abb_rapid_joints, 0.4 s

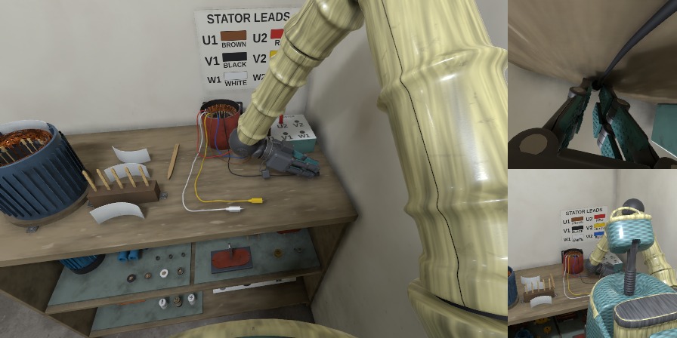R joints 130 0 20 108 -69 -86 -18, 663 -251 31, -10 -88 -46, 99 -11 -1, 14. Torso joints 513. Camera 133 -10 547, 73 -9 -68, -12 -99 0
MoveAbsJ [129.5,0.3,20.5,107.8,-68.7,-85.9,-17.7], vmax, fine, tool0;
g_MoveTo 14.1;
Set_torso [513.4];

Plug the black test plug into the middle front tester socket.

MoveAbsJ [130.1,0.2,20.4,107.5,-68.0,-86.2,-17.2], vmax, fine, tool0;
g_MoveTo 0.0;
